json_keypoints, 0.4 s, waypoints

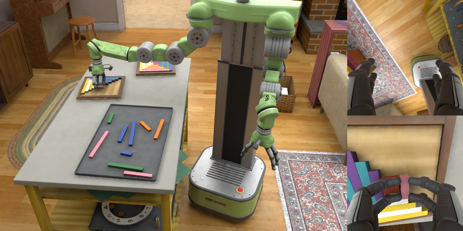R 230 -776 829, 11 5 -99, 90 41 12, 13, tips 18 -15 130, 18 14 130, -18 14 130, -18 -15 130. L 473 256 833, 0 1 -100, -19 -98 -1, 126, tips 18 74 147, 18 -74 147, -18 -74 147, -18 74 147. Base. Camera 1644 415 1848, -74 -36 -57, -43 90 -2
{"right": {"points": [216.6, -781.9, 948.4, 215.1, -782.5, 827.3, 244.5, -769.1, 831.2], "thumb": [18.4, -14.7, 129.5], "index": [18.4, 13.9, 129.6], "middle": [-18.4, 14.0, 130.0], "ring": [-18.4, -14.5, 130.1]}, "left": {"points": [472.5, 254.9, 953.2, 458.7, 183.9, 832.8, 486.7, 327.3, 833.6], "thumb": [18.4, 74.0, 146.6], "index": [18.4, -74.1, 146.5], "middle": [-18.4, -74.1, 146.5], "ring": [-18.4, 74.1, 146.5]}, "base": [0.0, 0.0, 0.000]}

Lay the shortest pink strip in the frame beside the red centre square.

{"right": {"points": [215.1, -785.8, 947.5, 219.3, -784.0, 827.2, 237.4, -775.8, 829.6], "thumb": [18.4, -11.8, 128.3], "index": [18.4, 7.4, 126.1], "middle": [-18.4, 7.6, 126.5], "ring": [-18.4, -7.0, 126.6]}, "left": {"points": [472.4, 254.8, 953.4, 458.6, 183.7, 833.1, 486.6, 327.0, 833.7]}, "base": [0.1, 0.1, 0.000]}
